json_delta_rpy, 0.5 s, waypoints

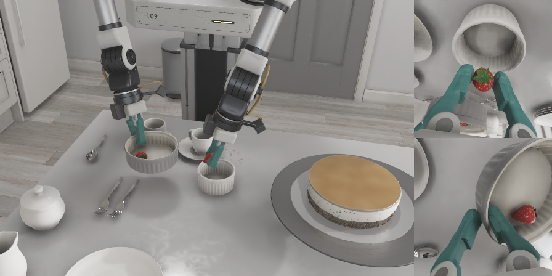R 462 -56 92, 23 27 -93, 60 71 36, 6. L 479 131 82, 9 -30 -95, 96 28 0, 23. Camera 1323 303 676, -83 -18 -53, -22 98 1

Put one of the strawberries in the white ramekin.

{"right": {"position": {"x": -0.2, "y": 0.0, "z": 1.1}, "rotation": {"roll": 0.3, "pitch": -0.2, "yaw": 0.0}, "grip": 0.00}, "left": {"position": {"x": 0.5, "y": 1.5, "z": -46.1}, "grip": 0.26}}
